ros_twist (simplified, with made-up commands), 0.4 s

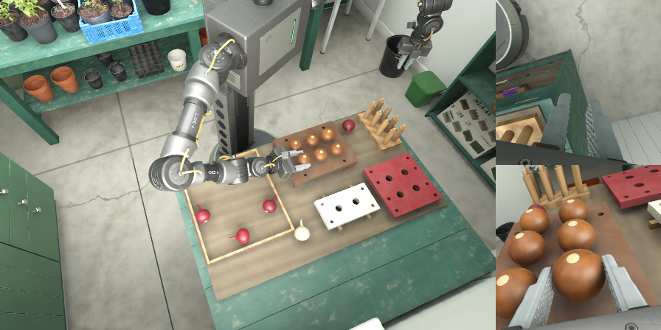R 427 -182 89, 42 84 -35, 89 -45 0, 50. L 484 420 168, 0 0 -100, 83 56 0, 19. Base. Camera 645 -736 1068, -32 35 -88, 74 67 0

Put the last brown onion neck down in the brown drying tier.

right_twist: {linear: {x: 0.000, y: 0.001, z: -0.014}, angular: {x: -0.01, y: -0.01, z: 0.00}}
right_gripper: {position: 0.060}
left_twist: {linear: {x: 0.000, y: 0.000, z: 0.000}, angular: {x: 0.00, y: 0.00, z: 0.00}}
left_gripper: {position: 0.019}
cmd_vel: {linear: {x: 0.000, y: 0.000}, angular: {z: 0.000}}
